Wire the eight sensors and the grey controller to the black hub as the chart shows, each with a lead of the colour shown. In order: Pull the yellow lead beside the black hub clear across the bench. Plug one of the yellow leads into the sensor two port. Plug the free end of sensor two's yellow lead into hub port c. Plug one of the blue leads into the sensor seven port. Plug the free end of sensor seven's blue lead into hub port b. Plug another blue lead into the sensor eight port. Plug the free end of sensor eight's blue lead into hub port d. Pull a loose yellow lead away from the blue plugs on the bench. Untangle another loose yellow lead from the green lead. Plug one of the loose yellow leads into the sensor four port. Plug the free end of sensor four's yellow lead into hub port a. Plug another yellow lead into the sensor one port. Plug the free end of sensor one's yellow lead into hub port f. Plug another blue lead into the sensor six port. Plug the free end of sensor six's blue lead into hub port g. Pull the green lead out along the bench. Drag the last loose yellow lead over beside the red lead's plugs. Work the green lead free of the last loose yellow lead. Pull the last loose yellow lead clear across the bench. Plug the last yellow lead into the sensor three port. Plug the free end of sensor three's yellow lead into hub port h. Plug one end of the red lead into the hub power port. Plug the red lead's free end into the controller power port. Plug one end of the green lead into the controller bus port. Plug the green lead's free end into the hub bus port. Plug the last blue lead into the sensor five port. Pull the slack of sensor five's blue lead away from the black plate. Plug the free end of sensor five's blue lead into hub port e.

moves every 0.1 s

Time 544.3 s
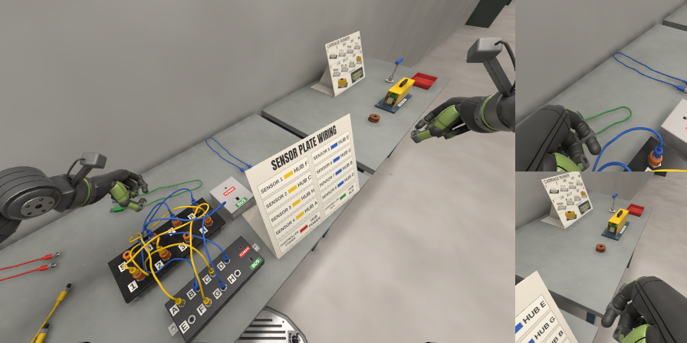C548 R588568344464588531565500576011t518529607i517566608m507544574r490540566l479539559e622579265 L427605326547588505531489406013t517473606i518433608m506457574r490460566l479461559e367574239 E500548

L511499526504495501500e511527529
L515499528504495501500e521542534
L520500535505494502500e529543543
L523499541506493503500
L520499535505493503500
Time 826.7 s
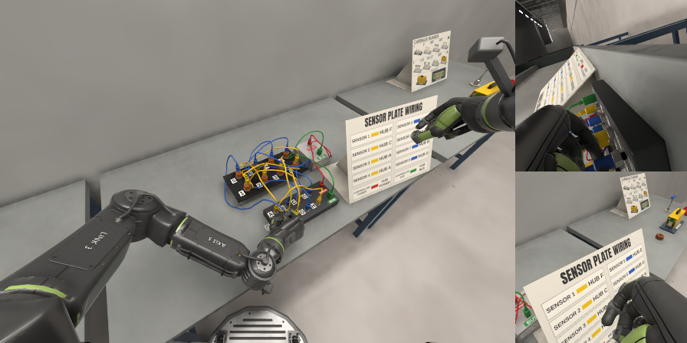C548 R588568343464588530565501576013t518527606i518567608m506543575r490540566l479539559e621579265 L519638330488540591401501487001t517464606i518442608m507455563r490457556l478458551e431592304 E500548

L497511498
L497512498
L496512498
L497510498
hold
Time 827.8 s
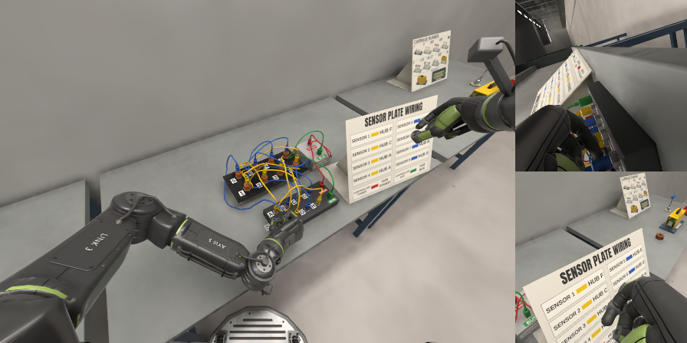C548 R588568343464588530565501576013t518527606i518567608m506543575r490540566l479539559e621579265 L519640330488541590401500487004t516466606i518440609m507455563r490457556l478458551e431593304 E500548

Lt500507501i499494499m500501503r500501502l500501501
Lt501505500i499494499m500501506r500503503l500500503
Lt501502500r500501505l500501503
Li500499500m500500506r500501503l501502506
Li500501500m500500505
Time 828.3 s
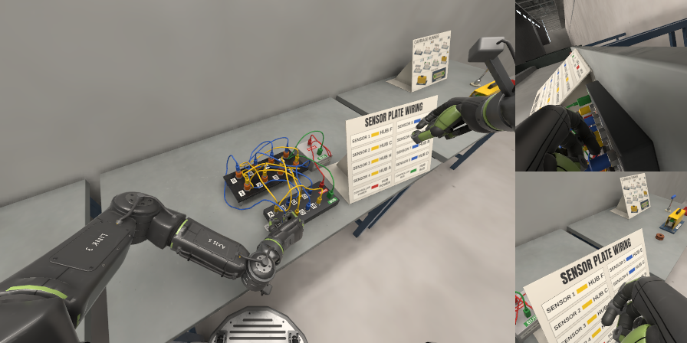C548 R588568343464588530565501576013t518527606i518567608m506543575r490540566l479539559e621579265 L518640330488541591401500487012t517472606i517434608m507456570r490459561l479460556e431593304 E500548

Lm500501505r500501505l500500503
L500499499t501500500l500500502
hold
hold
Lr500500501
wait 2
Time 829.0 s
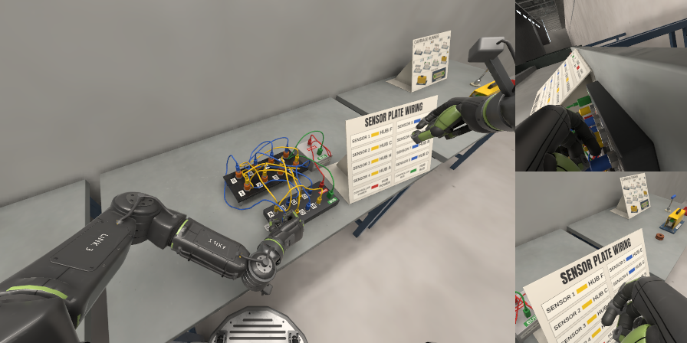C548 R588568343464588530565501576013t518527606i518567608m506543575r490540566l479539559e621579265 L519640330488541591401500487011t518471606i517434608m507457574r490460566l479461559e431593304 E500548

L501491488
L502482479e506498502
L502471477e507494505
L502461480e507490507
L501455486e506487508
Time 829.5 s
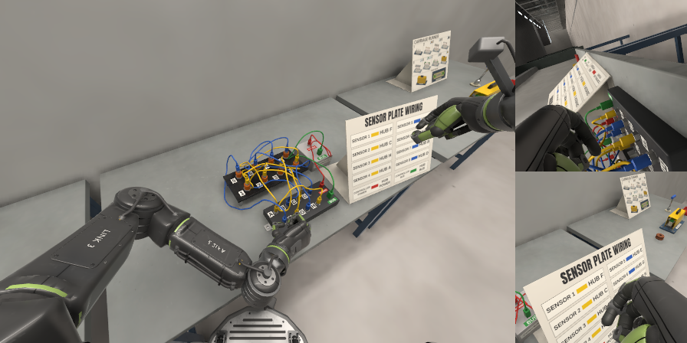C548 R588568343464588530565501576013t518527606i518567608m506543575r490540566l479539559e621579265 L520626320488541591401500487011t518472606i517434608m507457574r490460566l479461559e434591305 E500548

L500454492e506484509
L500462495e506486508
L500473496e505490506
L499486497
L499495498
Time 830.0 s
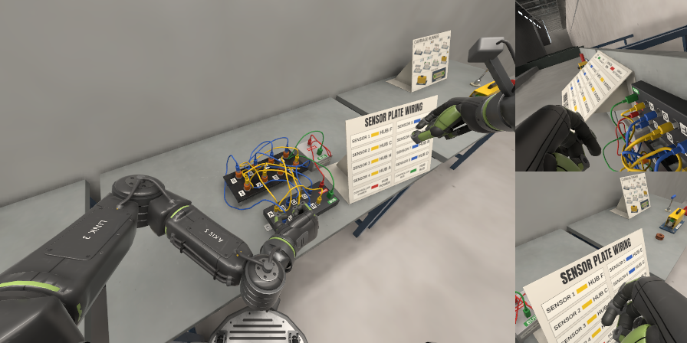C548 R588568343464588530565501576013t518527606i518567608m506543575r490540566l479539559e621579265 L520611318488541591401500487011t518472606i517434608m507457574r490460566l479461559e436584309 E500548

hold
hold
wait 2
L500490499t499510501i499488500
L502482499t498514502i498486501
L513481498
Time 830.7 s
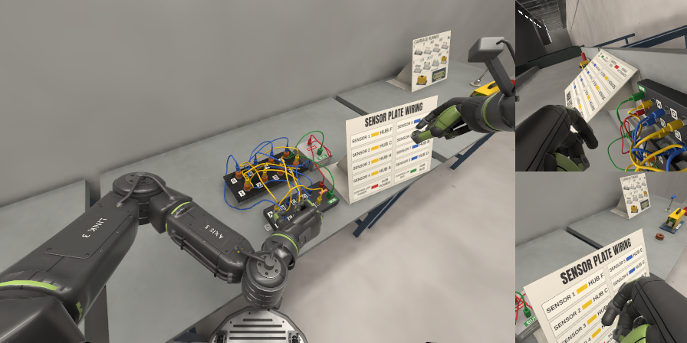C548 R588568343464588530565501576013t518527606i518567608m506543575r490540566l479539559e621579265 L521607318488541591401500487027t516482608i516423609m507457574r490460566l479461559e437583309 E500548

L524484496
L530489495e534497501
L531493495e532505496
L531494495e529518489
L530495495e527524484
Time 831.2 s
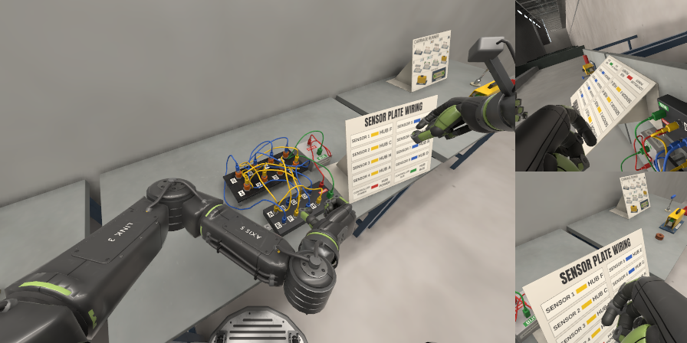C548 R588568343464588530565501576013t518527606i518567608m506543575r490540566l479539559e621578265 L538602316488541590401499487031t516485608i516421609m507457574r490460566l479461559e453586307 E500548

L524495496e522522484
L517496497e515517486
L508498498e508509492
hold
hold
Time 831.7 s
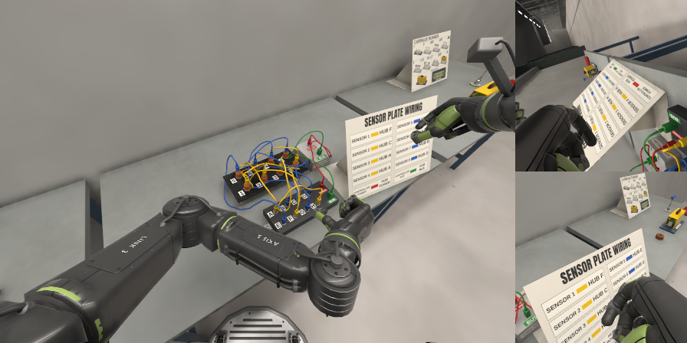C548 R588568343464588530565501576013t518527606i518567608m506543575r490540566l479539559e621579265 L545601315488541590401499487031t516485608i516421609m507457574r490460566l479461559e460593302 E500548

hold
hold
hold
hold
hold
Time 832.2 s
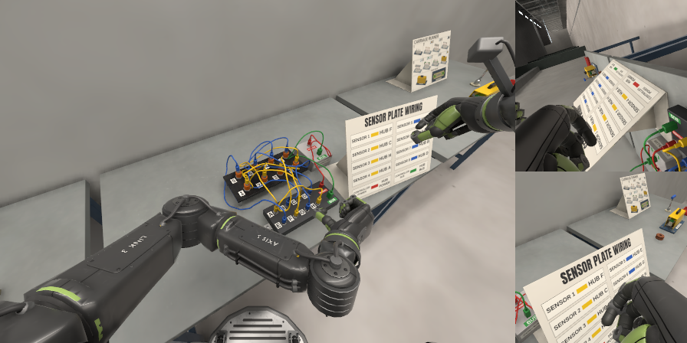C548 R588568343464588530565501576013t518527606i518567608m506543575r490540566l479539559e621579265 L545601315488541591401500487031t516485608i516421609m507457574r490460566l479461559e460593302 E500548

L499499499
hold
hold
hold
hold
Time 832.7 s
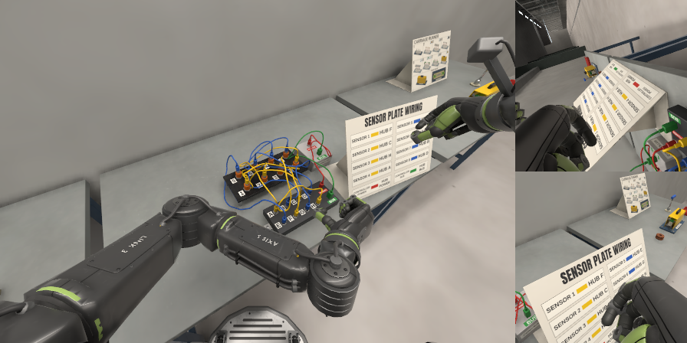C548 R588568343464588530565501576013t518527606i518567608m506543575r490540566l479539559e621579265 L545601315488541591401500487031t516485608i516421609m507457574r490460566l479461559e460593302 E500548

done
